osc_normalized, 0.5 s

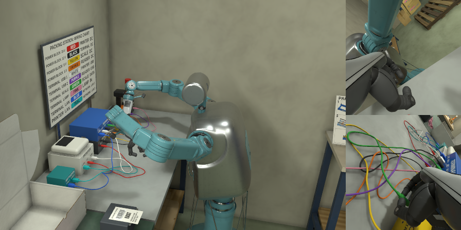R 623 -249 69, 13 -14 -98, -6 99 -15, 0, tips 18 35 106, 19 56 108, 6 44 63. L 375 319 177, 1 -6 -100, 99 17 0, 13, tips 18 -27 107, 18 -66 108, 6 -43 74. Base. Camera -3 1637 974, 16 -90 -40, -98 -19 4

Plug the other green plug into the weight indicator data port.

[0.102, -0.094, -0.230, -0.011, 0.010, -0.072, 1.00, 0.000, 0.000, 0.000, 0.006, -0.002, -0.008, 0.000, 0.006, 0.000, 0.000, 0.000, 0.000, 0.000, 0.000, 0.000, 0.72, 0.000, 0.000, 0.000, 0.000, 0.000, 0.000, 0.000, 0.000, 0.000, 0.000, 0.000, 0.000]
